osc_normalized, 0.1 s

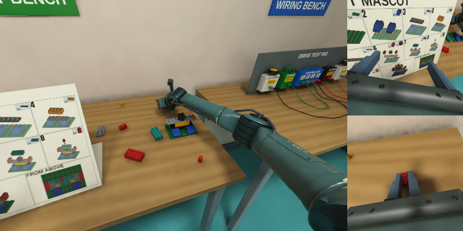R 776 -172 23, 80 16 -59, 19 -98 0, 14. L 373 355 208, 74 -34 -57, -42 -91 -1, 110. Base. Camera 113 -27 415, 79 -25 -57, -30 -95 0

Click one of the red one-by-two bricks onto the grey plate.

[0.000, 0.000, 0.034, 0.000, 0.000, 0.000, 0.99, 0.000, 0.000, 0.000, 0.000, 0.000, 0.000, -1.00, 0.000, 0.000, 0.000]
